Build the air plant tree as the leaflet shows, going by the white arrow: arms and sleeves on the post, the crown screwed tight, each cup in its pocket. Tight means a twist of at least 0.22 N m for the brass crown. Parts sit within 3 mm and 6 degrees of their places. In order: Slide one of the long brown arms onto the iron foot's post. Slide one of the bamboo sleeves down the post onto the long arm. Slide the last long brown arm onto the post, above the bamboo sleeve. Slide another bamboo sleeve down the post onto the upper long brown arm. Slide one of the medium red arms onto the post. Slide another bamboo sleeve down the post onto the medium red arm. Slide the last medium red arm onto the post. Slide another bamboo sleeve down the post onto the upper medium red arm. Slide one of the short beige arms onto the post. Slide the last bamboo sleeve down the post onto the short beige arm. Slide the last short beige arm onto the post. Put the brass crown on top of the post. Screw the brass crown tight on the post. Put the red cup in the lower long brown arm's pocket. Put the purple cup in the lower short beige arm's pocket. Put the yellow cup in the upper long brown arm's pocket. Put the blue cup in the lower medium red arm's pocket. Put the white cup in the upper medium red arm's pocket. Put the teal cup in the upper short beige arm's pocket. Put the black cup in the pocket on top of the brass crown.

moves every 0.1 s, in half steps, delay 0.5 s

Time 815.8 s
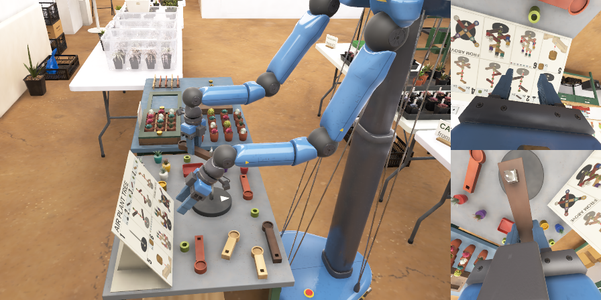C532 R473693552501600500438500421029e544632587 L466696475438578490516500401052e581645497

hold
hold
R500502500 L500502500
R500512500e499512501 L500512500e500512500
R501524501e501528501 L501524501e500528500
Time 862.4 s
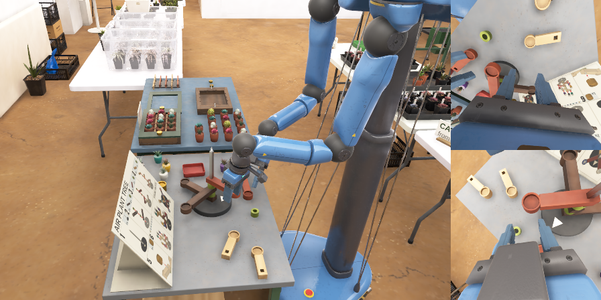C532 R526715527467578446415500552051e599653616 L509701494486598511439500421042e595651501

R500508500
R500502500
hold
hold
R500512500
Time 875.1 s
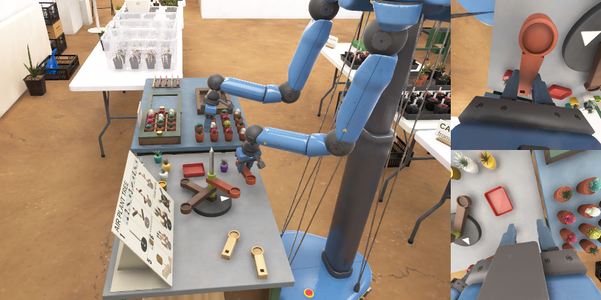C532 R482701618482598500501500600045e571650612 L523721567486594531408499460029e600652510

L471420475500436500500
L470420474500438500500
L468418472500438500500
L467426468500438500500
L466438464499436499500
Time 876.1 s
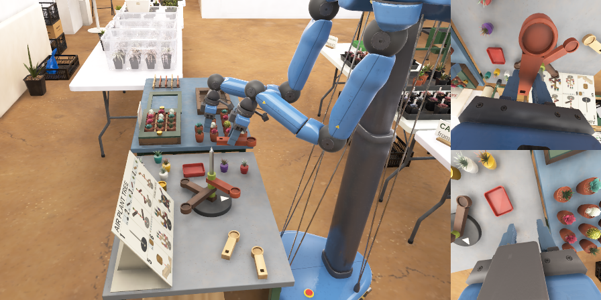C532 R482701618482598500501500600045e571650612 L506677552466594496513500401029e589649517

L478494471500462500500
L486496480500474500500
L492496488500486500500
L497498494500494500500
L500498500
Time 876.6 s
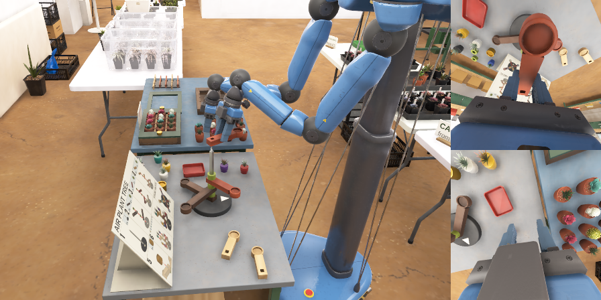C532 R482701618482598500501500600045e571650612 L497670540474594477566500425029e577645520

hold
hold
hold
L504500513
L506502527
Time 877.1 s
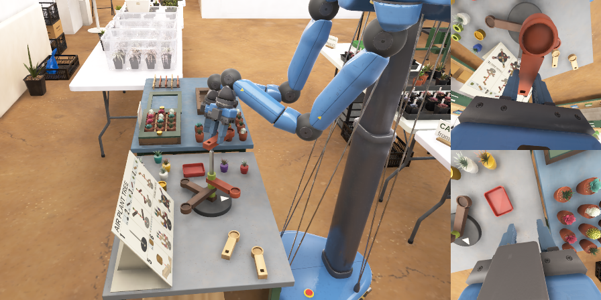C532 R482701618482598500501500600045e571650612 L494669536479594473578500438029e574643521

L507504540
L509508544
L508520531
L504532516
L501532504
L501526499501500501500
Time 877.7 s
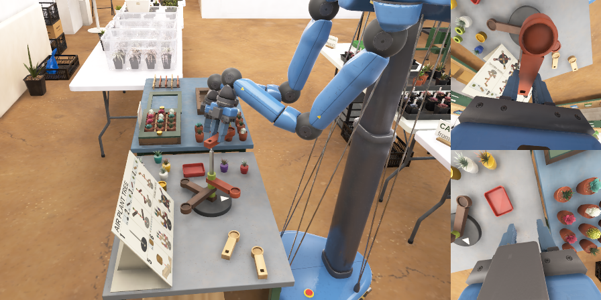C532 R482701618482598500501500600045e571650612 L495670539479594473578500438029e574643522

L501522499
L500520500
L501518501
L500516500
L499514499
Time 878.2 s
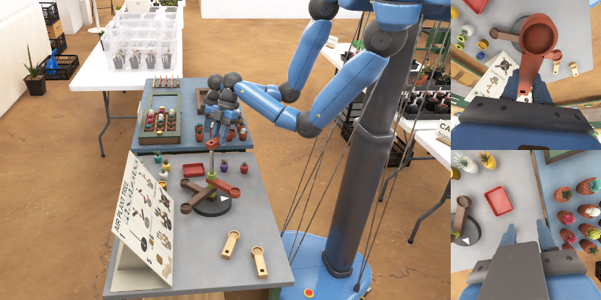C532 R482701618482598500501500600045e571650612 L496677545478594473578500438029e576643524

hold
hold
hold
L500510500
L500522500
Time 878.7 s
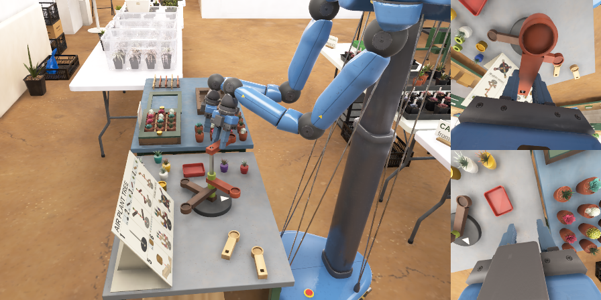C532 R482701618482598500501500600045e571650612 L496681545478594473578500438029e577644523

L500542500
L500560500
L499568499
L499568499
L500556500
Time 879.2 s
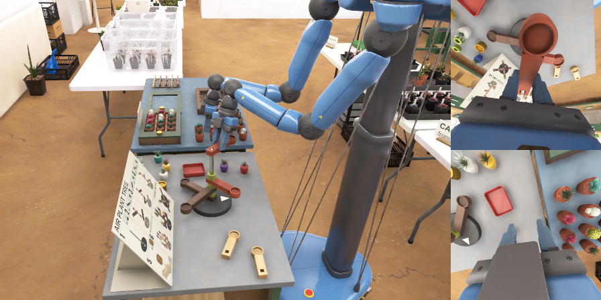C532 R482701618482598500501500600045e571650612 L496683545478594473578500438029e577644523

L500542500
L500528500
L500518500
hold
hold
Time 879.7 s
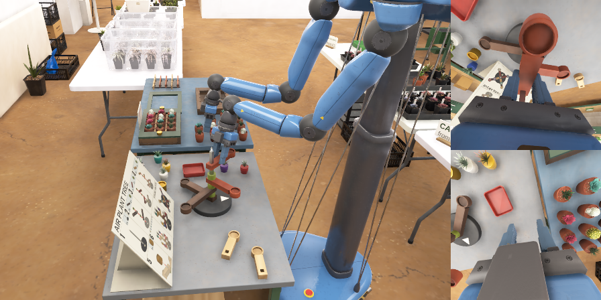C532 R482701618482598500501500600045e571650612 L496700545478594473578500438029e578645522

L499502499
hold
L499502499500500500513
hold
hold
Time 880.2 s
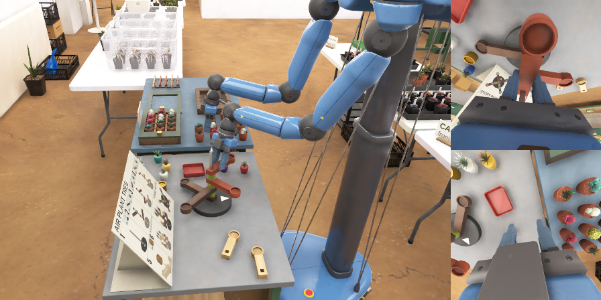C532 R482701618482598500501500600045e571650612 L496706546478594473578500438029e578645522

hold
hold
hold
L501498501
hold
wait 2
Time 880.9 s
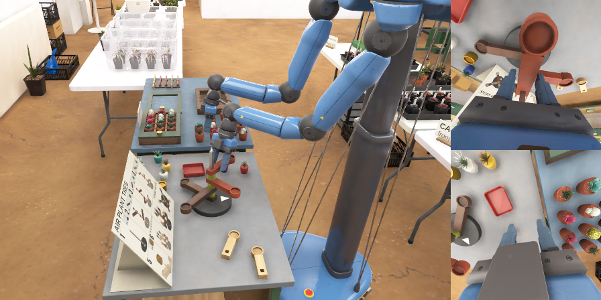C532 R482701618482598500501500600045e571650612 L496706545478594473578500438042e578645522

R490492507500504503506 L503490503
R477484516500508503500 L505476506
R459470530501514507500 L510458510
R441460542501520513500 L509442513
R426450553501524516500 L501424501
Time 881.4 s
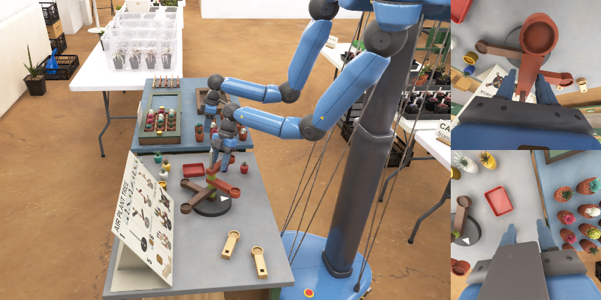C532 R482701618482598500501500600045e571650612 L496706545478594473578500438042e578645522

R419444560502526514500 L491410484500502497500
R416440560504526516500 L476410465500504497500
R416440560505528517500 L462418448
R416442560507528516500 L457440439500494500500
R420444558508526514500 L458464441499488501500
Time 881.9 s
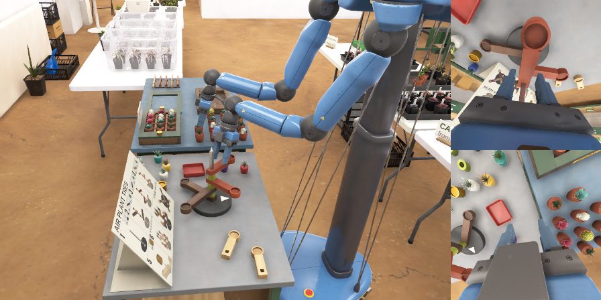C532 R471694626475597503514500599051e562647614 L498695548478594473578501438042e579645523

R430448552507524513500 L466494452497494500500
R443456545505520511500 L477516467497504500500
R461468531504514510500 L491522484
R477480519503508506500 L499518496
R491490508 L501510501501500501500
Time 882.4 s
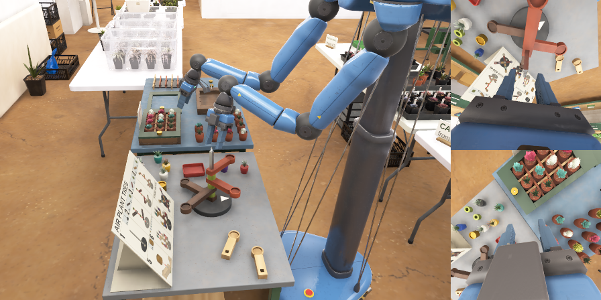C532 R447678642464592515539500592051e544638619 L489674536479594473579501439042e571642520

hold
hold
R500500500
B501500501
B503501509
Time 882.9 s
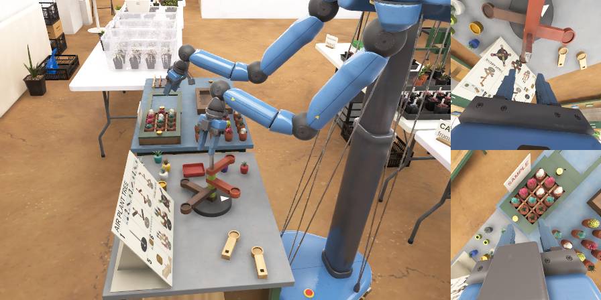C532 R435669651460588524551500586051e536632622 L485678530479594472579500438042e570642519

B508503524
B514504541
L496502493 B519506553
B521507561
B522507564
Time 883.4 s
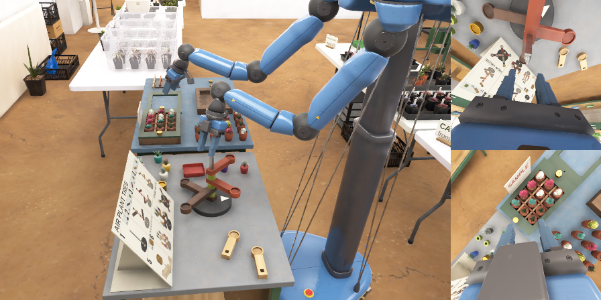C532 R435669651459588524551500586051e536632621 L485678529478594473579500438042e571642519

B521507562
B518506554
B514504542
B509502526
hold
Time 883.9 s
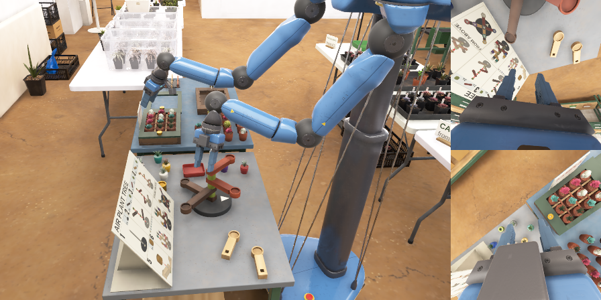C532 R413669610456588516534500594051e520632603 L484678500484594469589500454042e571642507

hold
hold
hold
hold
hold
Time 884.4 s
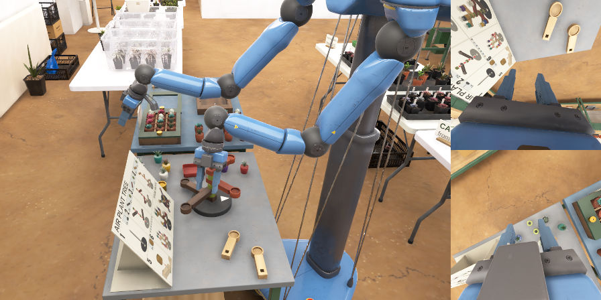C532 R401669572454588509519500598051e506632579 L489678474489594467595500469042e573642494

L500502497
R500506500e500508500 L500506500e500508500
R500518503e500518500 L501516501e500518500
R500528503e500530500 L500526503e500530500
R501536501e500538500 L500536500e500538500
